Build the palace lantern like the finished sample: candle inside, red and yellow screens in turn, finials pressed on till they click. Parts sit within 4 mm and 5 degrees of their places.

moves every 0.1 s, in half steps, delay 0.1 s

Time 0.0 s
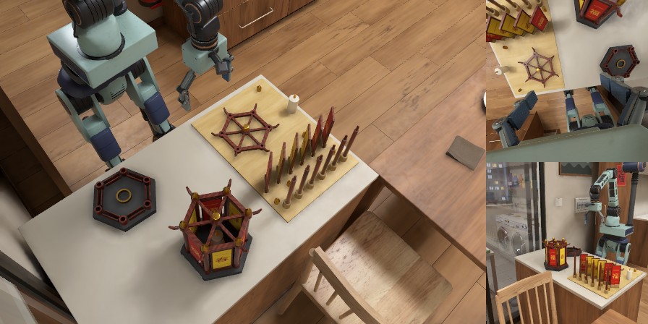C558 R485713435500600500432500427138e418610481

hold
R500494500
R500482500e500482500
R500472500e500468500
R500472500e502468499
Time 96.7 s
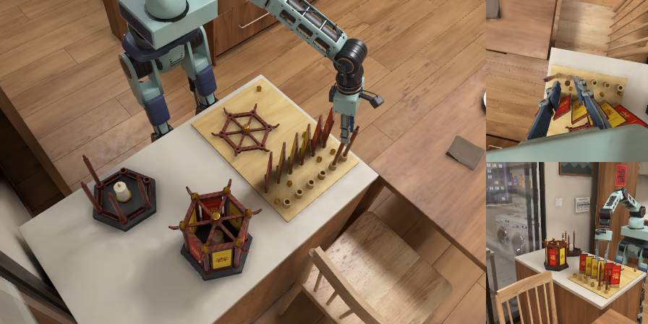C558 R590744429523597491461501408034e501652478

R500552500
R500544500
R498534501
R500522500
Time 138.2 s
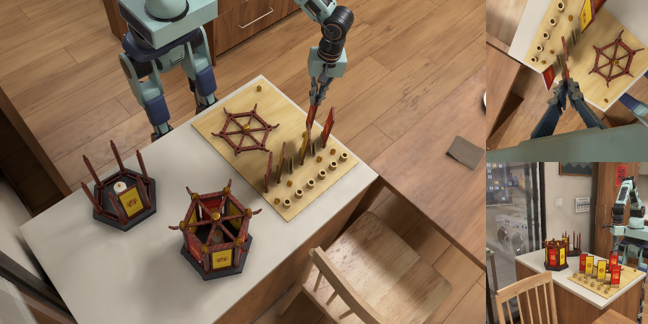C558 R566738457501600499400501499006e497631494

R446474494503492501500
R433478470503488501500
R420476456501484502500
R409472448501482502500
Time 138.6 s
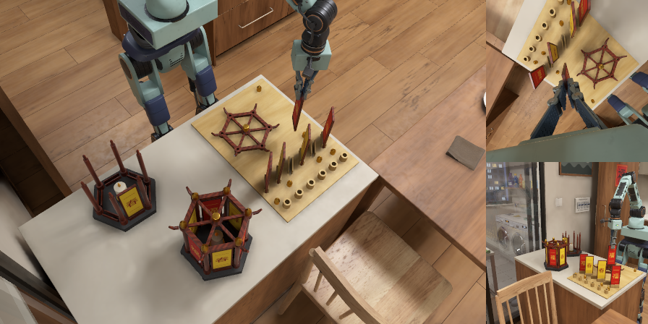C558 R552732454501600500400501491006e487623496

R406472447501482502500
R406472447501482502500
R407472449500482500500
R407472449500482500500
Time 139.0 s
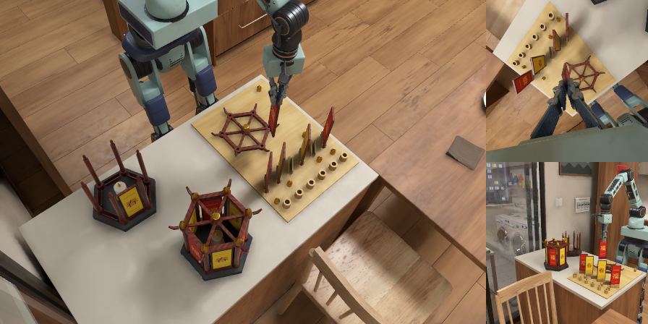C558 R532726443501600500403501477006e474617495

R407474449501482502500
R406474447499482503500
R406474447498482501500
R407472449500482500500
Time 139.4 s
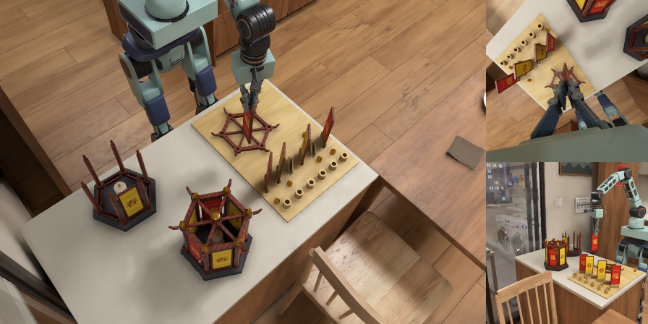C558 R512720431501600500407501464006e464614495

R407472449500482500500
R406472447501482502500
R406472447499482503500e461502487
R409474448498482501500
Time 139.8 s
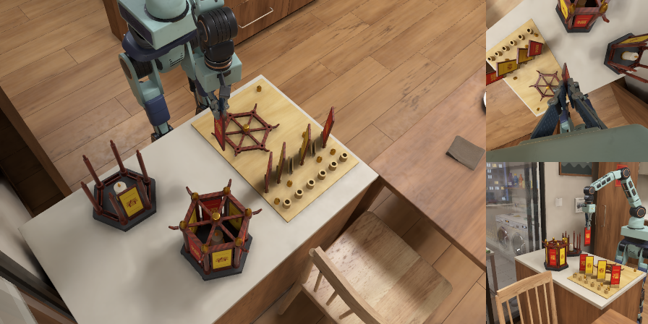C558 R492714420501600500412501452006e456613494

R407474449500482500500
R407474449500482500500
R406474447498482501500
R407474449498482501500
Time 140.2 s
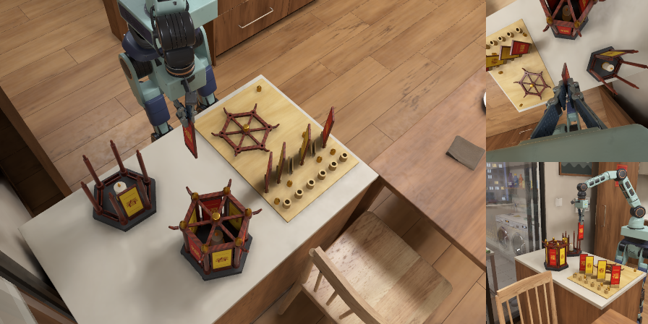C558 R472708408501600500420501440006e447615490

R407474449501482502500
R407474449501482502500
R406476447498482501500
R407482449498482501500
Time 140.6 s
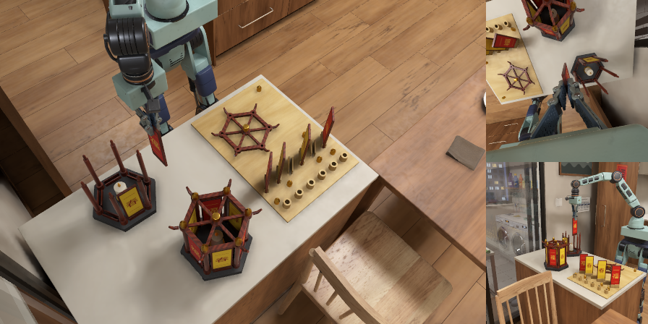C558 R452702397501600500429501430006e441619484

R408488450498482501500
R406496449500482500500
R404502450500482500500
R406504451498482501500
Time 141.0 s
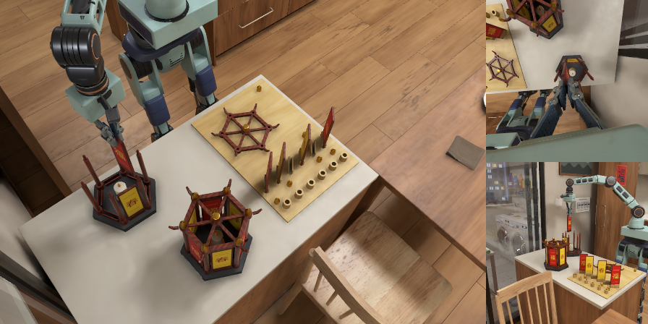C558 R431700386501600500439501421006e433628475

R414504454499484503500
R437506465499488503500
R460518477498490501500
R478540486498492501500
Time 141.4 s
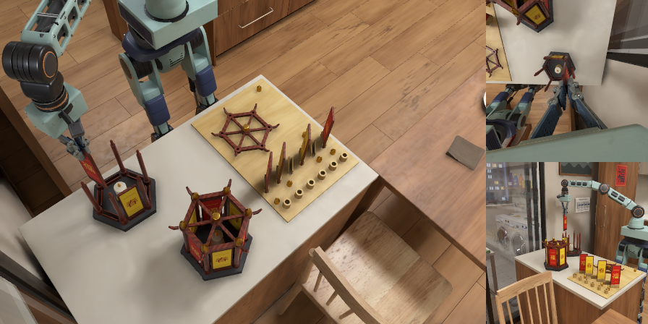C558 R415701377501600500448500415006e427643464

R492568493498492501500
R498594492500490500500
R499604494500488500500
R498610492500488500500
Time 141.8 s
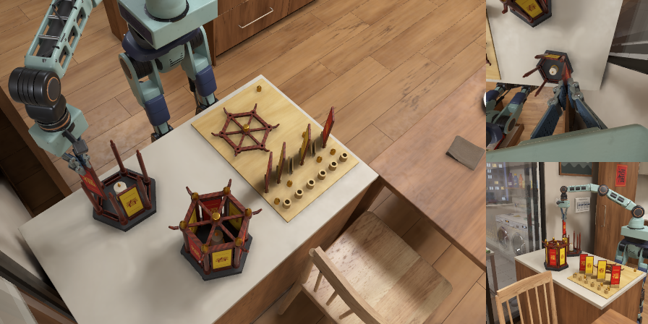C558 R413717375501600500454500411006e424647463

R497608495498488501500
R497594495498488501500e485526492
R498576496498490501500
R498552496
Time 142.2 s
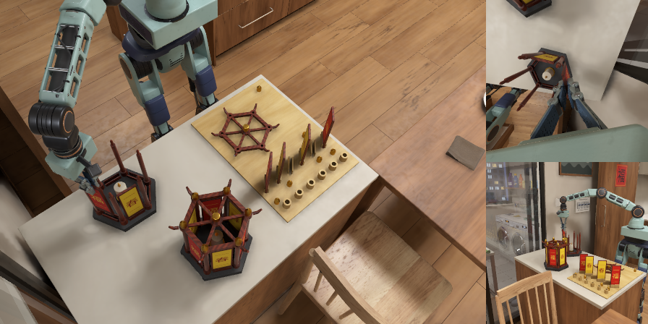C558 R413739374501600500462500407006e422653460

R502534499500498500500
R500516500
R500508500
hold
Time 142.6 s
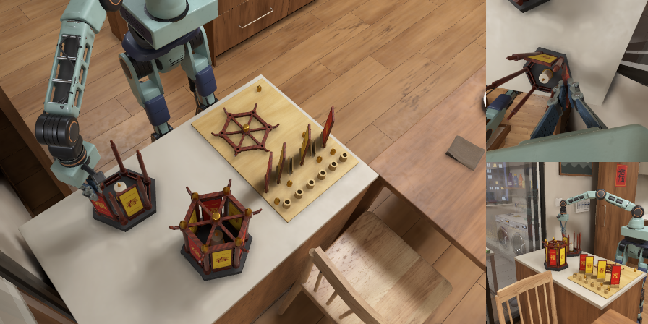C558 R413746374501600499464500407006e421656459

hold
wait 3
R503500507
R507500514
R507502514
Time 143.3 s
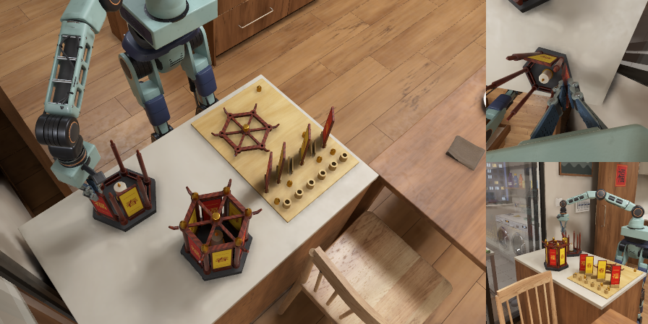C558 R413746374501600499464500407006e421655459

R502506510
R500512504
R501514502
R501520502
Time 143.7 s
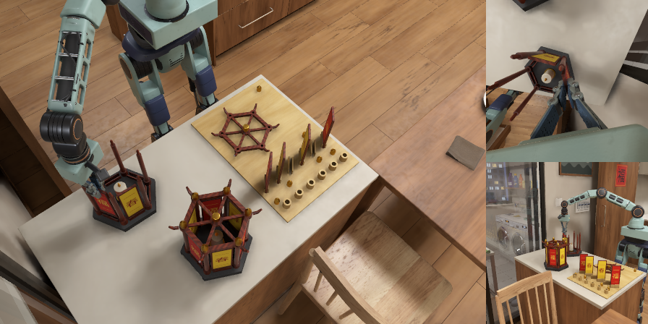C558 R414747376501600499464499407006e421653461

R500526500
R500524500
R500520500
R500510500
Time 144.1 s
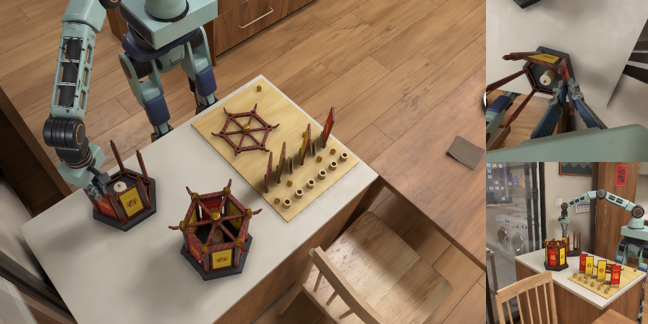C558 R414752376501600499464500407006e421655460

R500504500
hold
hold
R500504500500500500510
R500504500500500500504
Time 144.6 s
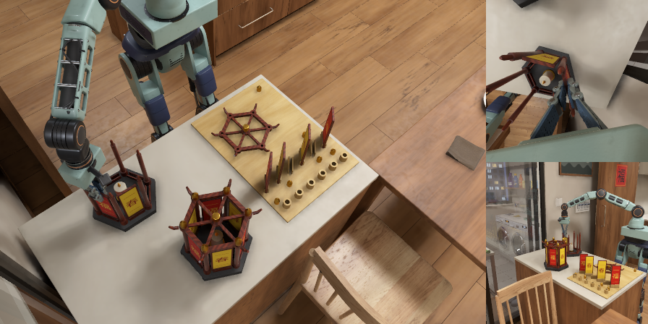C558 R414753376501600499464499407006e421655460

hold
hold
hold
hold
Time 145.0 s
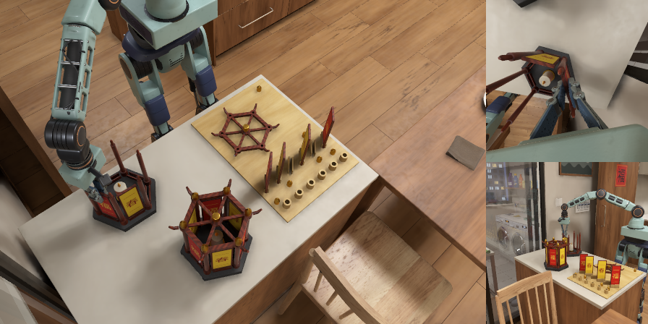C558 R414754377501600499464500407010e421655460

hold
hold
hold
R500494500
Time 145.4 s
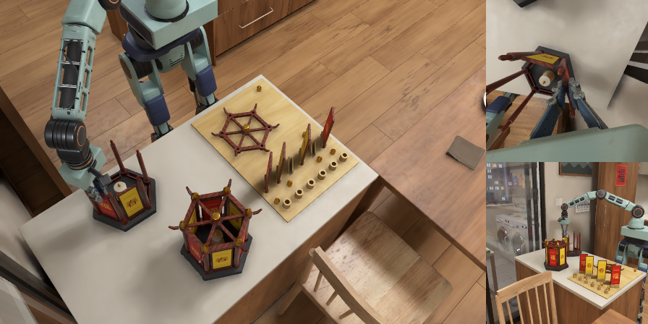C558 R414754376501600499464500407010e421655460

R500488500
R502482499
R502482499
R500482500
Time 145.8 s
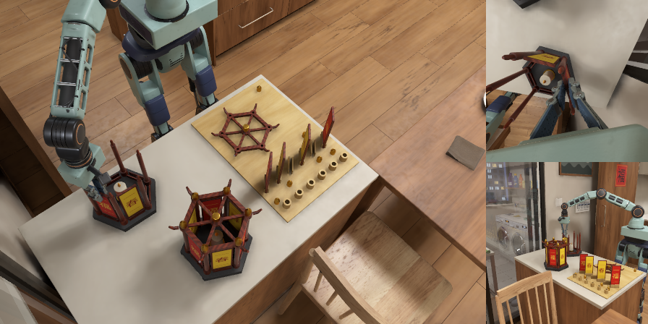C558 R414751376501600499464499407010e421654460

R500482500
R500482500
R500482500
R500472500
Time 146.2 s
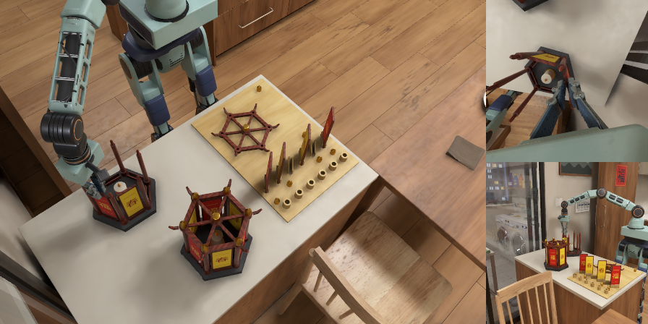C558 R414747376501600499464499407010e421652461

R503460501
R516454506500504500500
R536454512500512500500
R563458521500518500500
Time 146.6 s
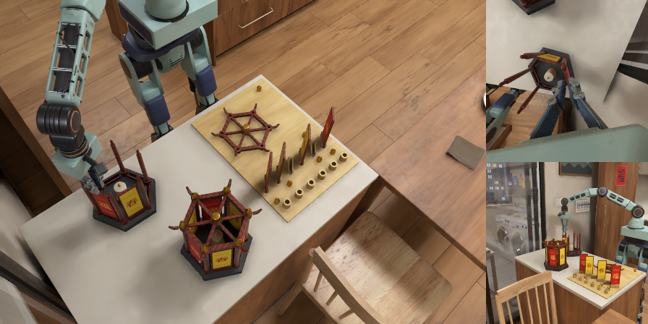C558 R415740377501600499463499407010e422649462

R585462526502524499503
R596468530503528501500
R599476531501528502500
R599486533500528500500
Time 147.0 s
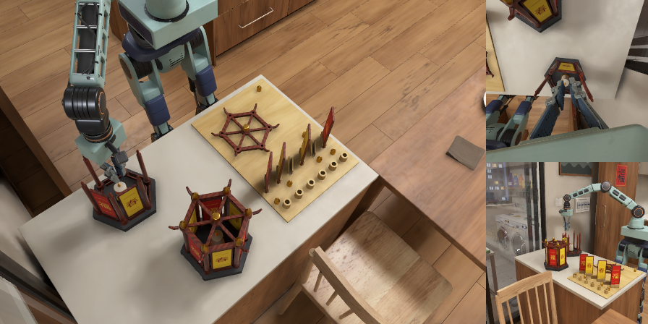C558 R432731382500600499448500415013e430638467

R602494534501528497500
R602504534502530499500
R603512531500530500503
R601514532500528500500e543488511
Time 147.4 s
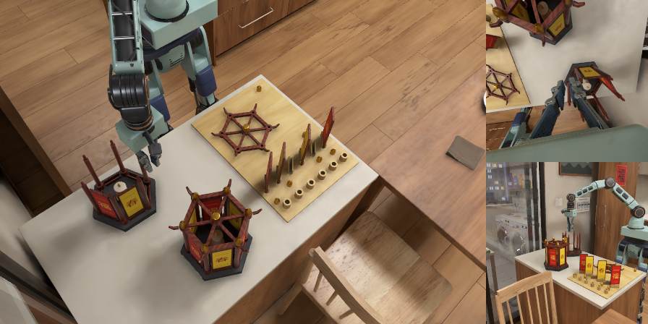C558 R454730390500600499430500428013e441630472

R601514532502528499503
R601514532502528499500
R604514533500528500500
R602514534500528500500
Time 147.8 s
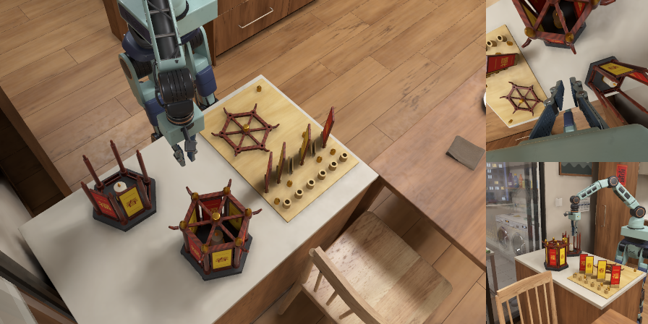C558 R476733397500600500417500444018e452629474

R602514534499528498500
R601514532499528498500
R601514532500528500504
R601514532500528500500
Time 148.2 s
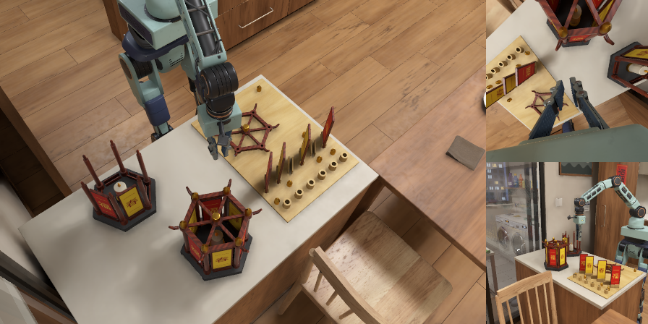C558 R498736404500600500407500463018e463629476

R601514532500528500505
R599514533499526498500
R602514534499526498500
R599514533500528500500
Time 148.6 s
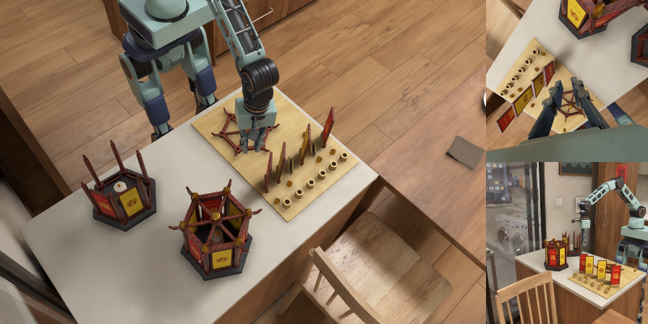C558 R520739412500600500401500483023e476632478

R596516530500526500500
R577524523499520498500
R552530516499514498500
R526530508499508498500
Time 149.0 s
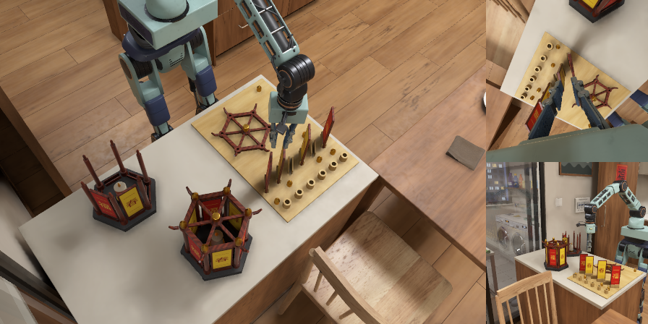C558 R540743418500600500400500502023e488638479

R511526504
R500516500
R498508501
hold
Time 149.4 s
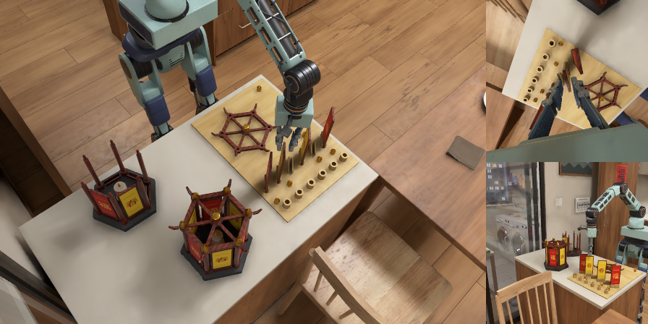C558 R543749419501600499400501505023e491641479

hold
hold
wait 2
R500508500
R500518500
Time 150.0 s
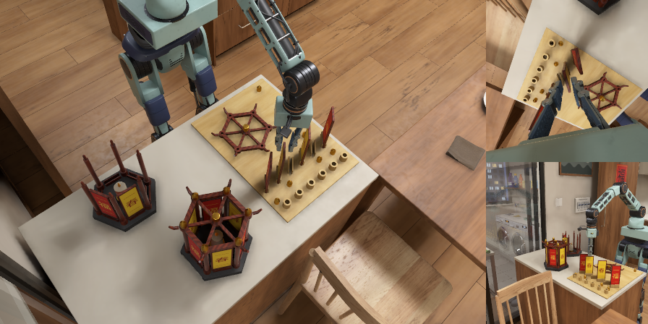C558 R543749419501600499400501505023e491641479

R500528500
R500532500
R502528499
R500520500
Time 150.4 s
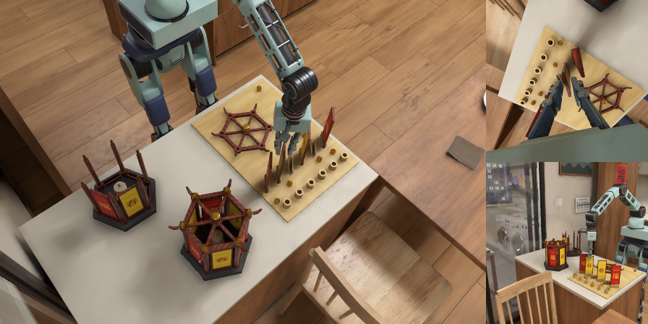C558 R543755419501600500400501505023e492643478

hold
R500502500
hold
R500500500500500500477
hold
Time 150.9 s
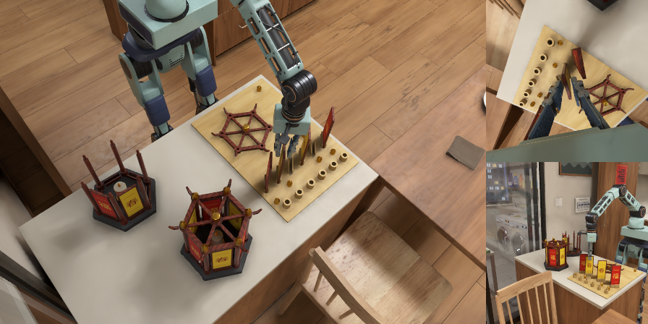C558 R543757419501600499400501505023e492644477

hold
hold
hold
hold
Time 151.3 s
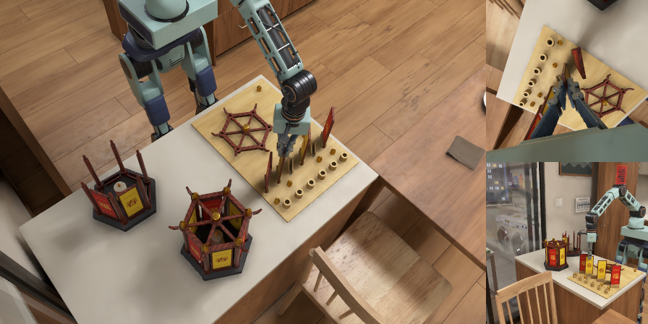C558 R543757420501600500400501505006e492644477

hold
hold
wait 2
R500484500
R500466500e489486501
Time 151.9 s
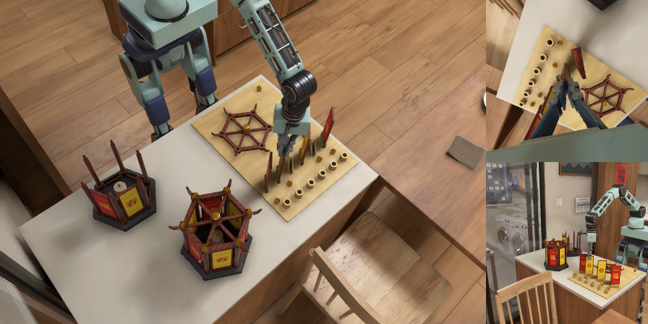C558 R543757419501600500400501505006e492644477

R500440500
R499420498
R502400499
R500394500
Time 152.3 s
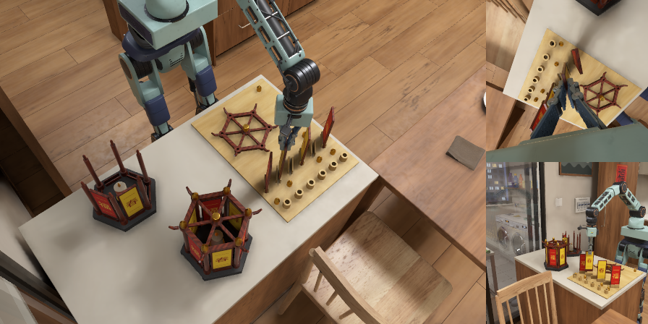C558 R543745419501600499400501505006e489639479

R500390500
R500390500
R500390500
R498392501
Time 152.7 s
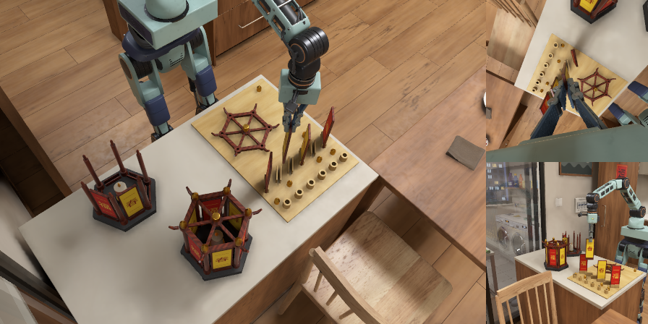C558 R543721419501600499400501505006e486632484

R483404497
R465418492
R436444486502498499500
R412470482503496501500
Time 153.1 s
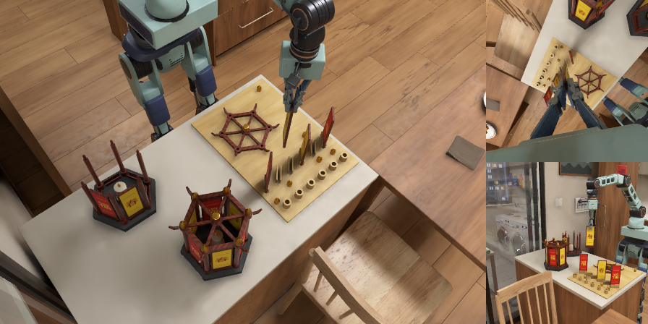C558 R540700419501600499400501505006e483627487

R396490480501496502500
R393498479500496500500
R391500480500496500500
R390500479500496500500
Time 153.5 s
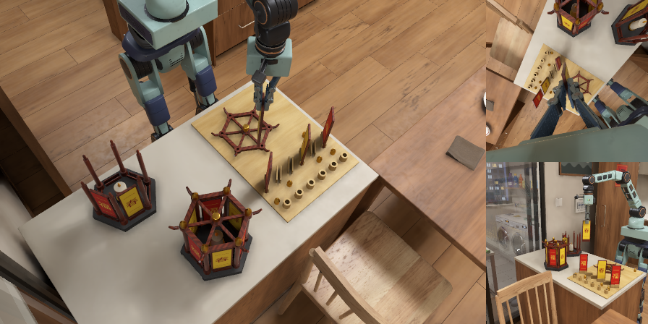C558 R519696414501600500400501502006e472620489

R390500479501496502500
R393500479501496502500
R393500479499496503500
R393500479498496501500
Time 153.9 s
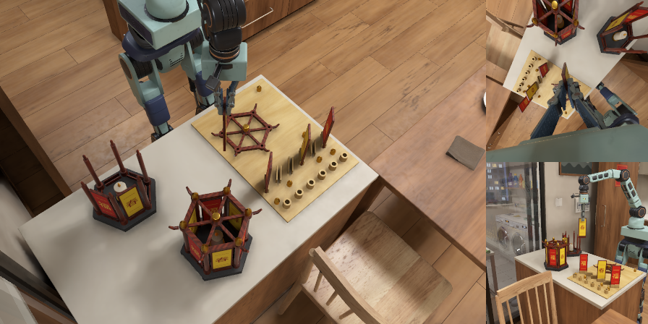C558 R495696410501600500400501499006e462616490

R391500480500494500500
R390500479
R392500478501496502500
R393500479501496502500
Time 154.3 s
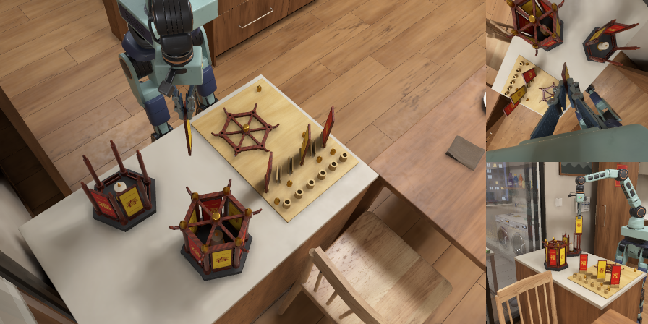C558 R472696405501600499400501495006e454615490

R393500479499496503500
R393500479498496501500
R393500479500496500500e455512484
R391500480500496500500
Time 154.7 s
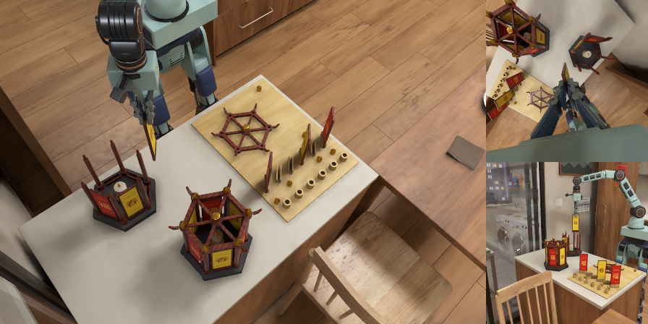C558 R448696400501600499400500492006e446616488

R390502479498496501500
R393500479498494501500
R395500479
R393502479501496502500
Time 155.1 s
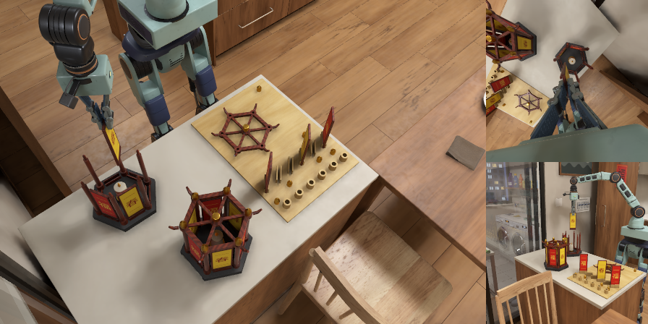C558 R425696396501600499401501488006e436620483

R403516482501496502500
R413532484499496503500
R439560489498498501500
R466586494
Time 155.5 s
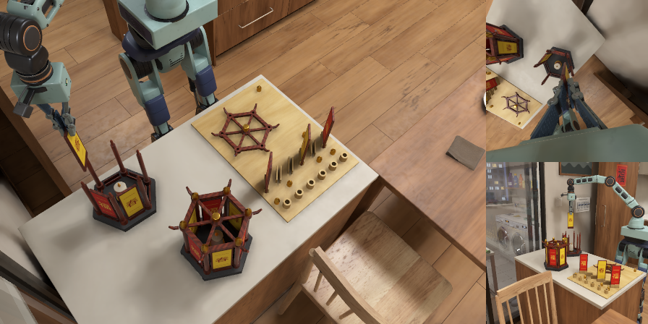C558 R404700391500600499401500485006e427628476

R488602497
R497606499
R500608500
R501608502
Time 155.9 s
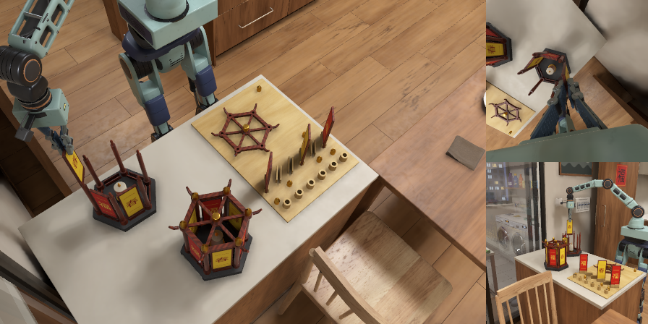C558 R399720390501600499401500485006e424633473

R501594502
R500578500
R500554500500498500500
R500534500
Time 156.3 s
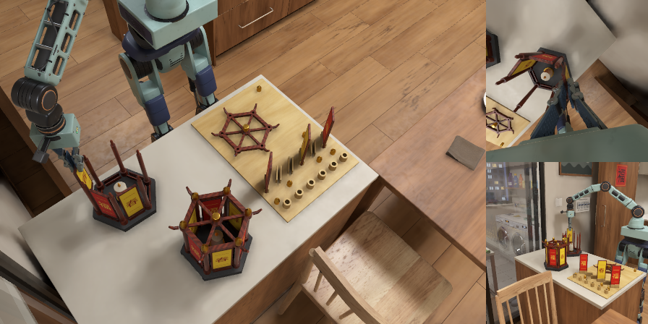C558 R399741390500600499401500485006e423638468

R501518502
R500506500
hold
hold
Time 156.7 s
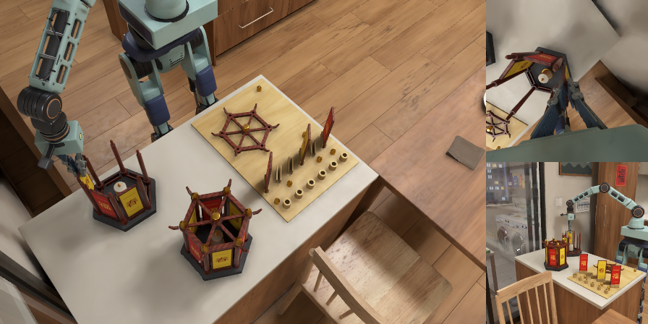C558 R399746391501600499401500485006e423640467

R500500500
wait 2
R510500502
R517500503
R517504503
R510508502
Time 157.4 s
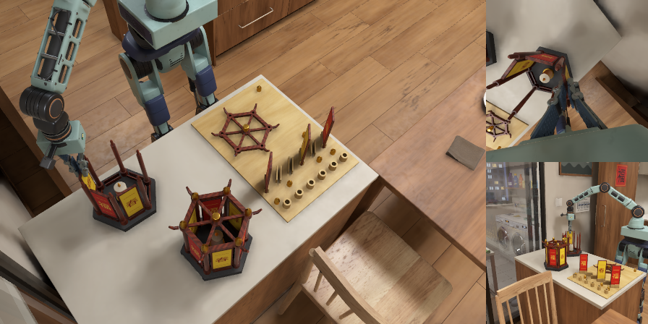C558 R401746391500600499401500485006e424640467

R503512501
R500514500
R500518500
R500524500
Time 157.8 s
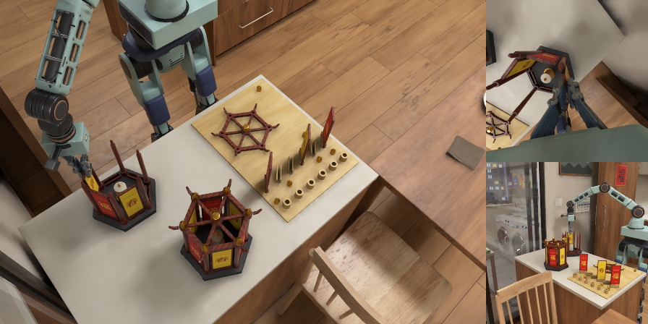C558 R402749391501600499401500485006e424640467

R500524500
R500520500
R500510500
hold
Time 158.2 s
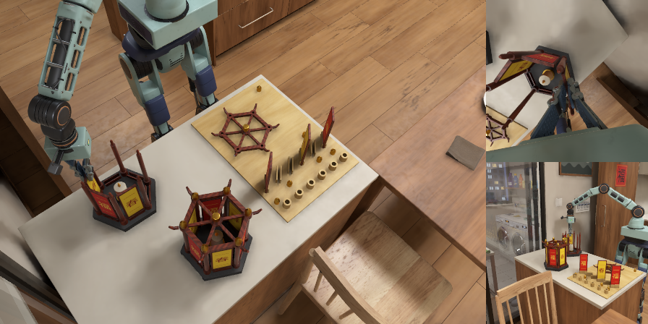C558 R402753391501600499401500485006e424642466

hold
R500504500500500500510
R500504500500500500504
hold
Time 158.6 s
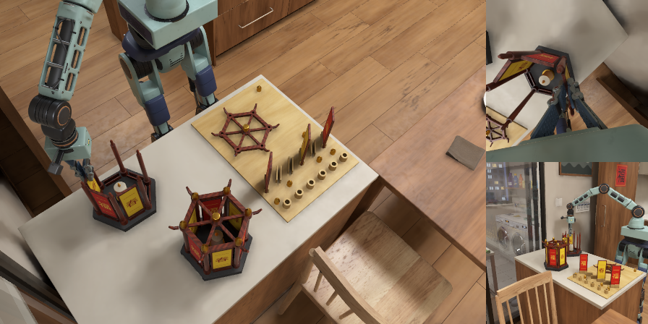C558 R402754391501600499401500485008e424642466

hold
hold
hold
hold
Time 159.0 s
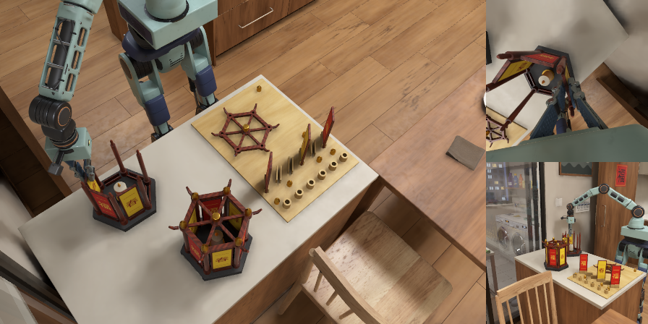C558 R402754391501600499401500485010e424642465

R500494500
R500486500
R500482500
R500482500
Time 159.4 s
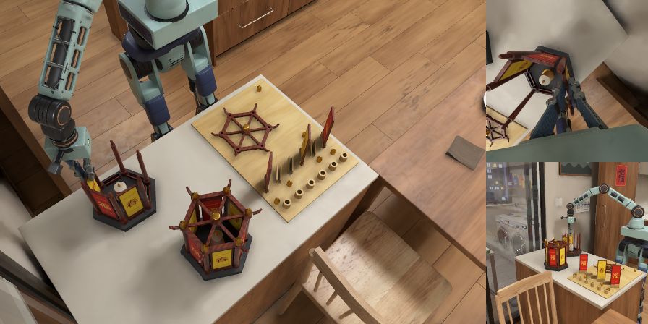C558 R402753391501600499401500485010e424642466

R500482500
R500482500
R500482500
R501480497
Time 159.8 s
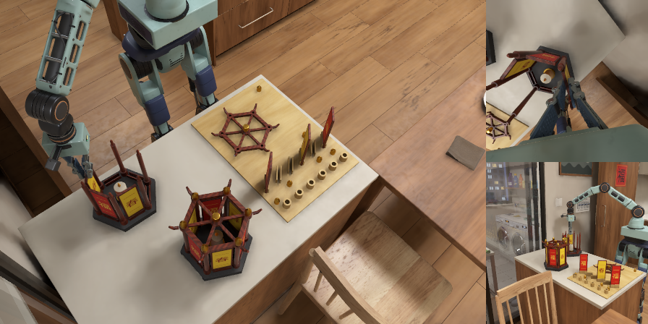C558 R402749391501600499401500485010e424640467

R502466499
R505456502
R522458509
R545470516500502500504
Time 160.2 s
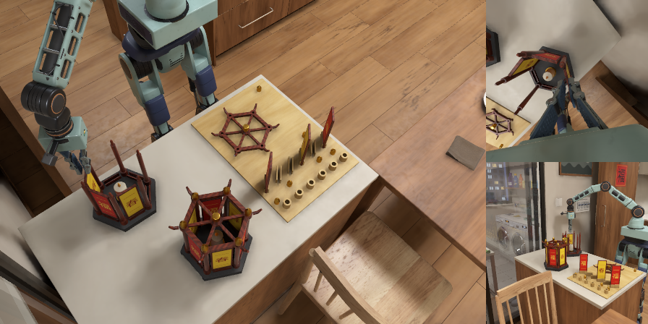C558 R403742391500600499401500485010e425637469

R574482525
R594488531500504500500
R603490536
R606490537502504499500
